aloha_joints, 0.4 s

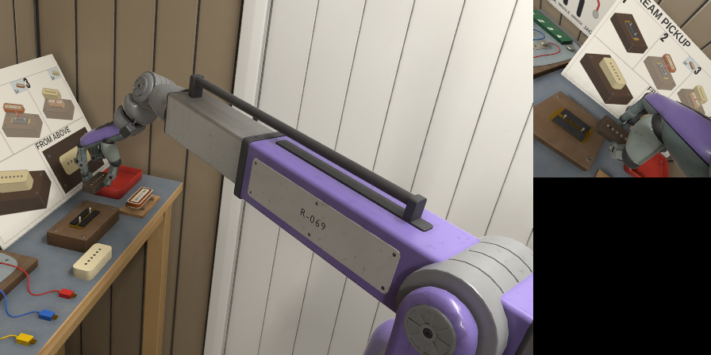R joints 23 93 198 24 -64 -43, 779 -217 85, 0 0 -100, 96 27 0, 26, tips 15 26 122, 24 67 123, 7 67 123, -8 28 65, -17 31 57. Torso joints 634. Camera 98 520 570, 35 -84 -41, -89 -44 14
[0.396, 1.618, 0.198, 0.424, -1.121, -0.753, 0.28, 0.015, 0.026, 0.122, 0.024, 0.067, 0.123, 0.007, 0.067, 0.123, -0.008, 0.028, 0.065, -0.017, 0.031, 0.057, 0.634]

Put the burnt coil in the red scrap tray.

[0.483, 1.613, 0.271, 0.464, -1.150, -0.843, 0.12, 0.016, 0.036, 0.120, 0.023, 0.062, 0.123, 0.006, 0.063, 0.122, -0.008, 0.028, 0.063, -0.016, 0.031, 0.058, 0.634]
